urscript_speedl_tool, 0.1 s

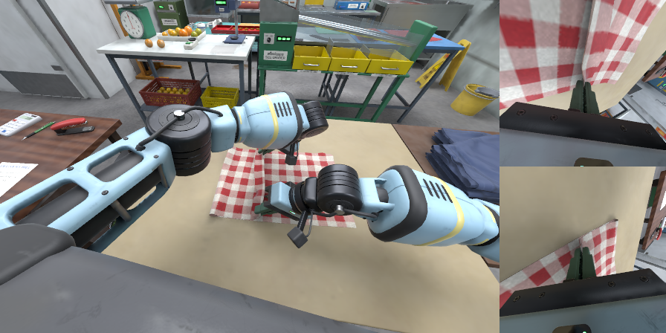R 29 416 196, -62 76 17, -77 -64 4, 3. L 45 414 421, -52 81 29, -83 -56 7, 2. Base. Camera 443, 0 77 64, 100 0 0

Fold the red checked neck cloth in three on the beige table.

speedl(in_tool([0.000, 0.000, 0.000, 0.00, 0.00, 0.00]), a=5) # right
rq_move(196) # right
speedl(in_tool([0.000, 0.000, 0.000, 0.00, 0.00, 0.00]), a=5) # left
rq_move(194) # left
set_base([0.000, 0.000, 0.00])
